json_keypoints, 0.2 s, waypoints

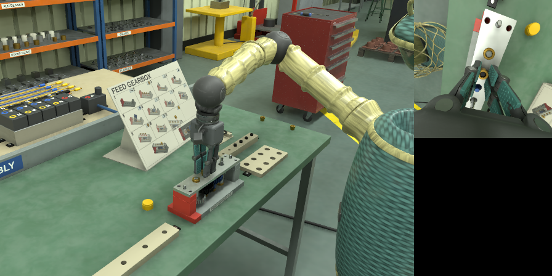R 587 -7 938, 0 0 -100, 95 -33 0, 18. Base. Camera 305 977 1527, 25 -87 -44, -95 -29 4
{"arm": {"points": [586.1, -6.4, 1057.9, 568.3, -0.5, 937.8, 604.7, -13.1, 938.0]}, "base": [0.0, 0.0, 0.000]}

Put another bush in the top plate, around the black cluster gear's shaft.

{"arm": {"points": [586.3, -6.5, 1051.7, 576.5, -3.4, 931.7, 595.7, -10.0, 931.7]}, "base": [0.3, 0.0, 0.001]}
